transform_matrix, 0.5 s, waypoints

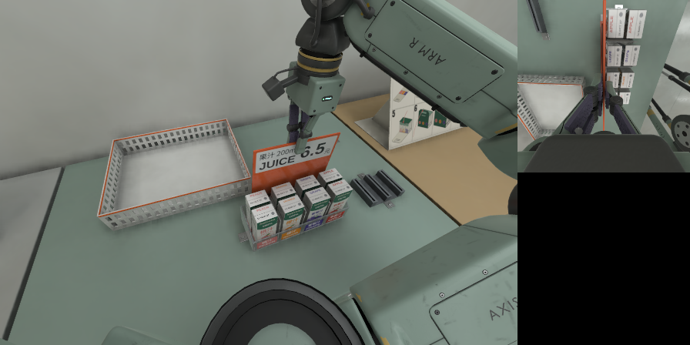R 569 25 1048, -3 4 -100, -81 -59 0, 2. Base. Head 15 48. Camera 232 20 1324, 65 17 -74, 26 -97 0
matrix: 0.586 -0.810 -0.034 0.569 -0.809 -0.587 0.038 0.025 -0.050 0.005 -0.999 1.048; gripper: 0.002
base: 0.000 0.000 0.000
head: 0.260 0.836

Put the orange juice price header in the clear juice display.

matrix: 0.585 -0.810 -0.034 0.574 -0.809 -0.586 0.039 0.024 -0.051 0.005 -0.999 1.043; gripper: 0.000
head: 0.260 0.834
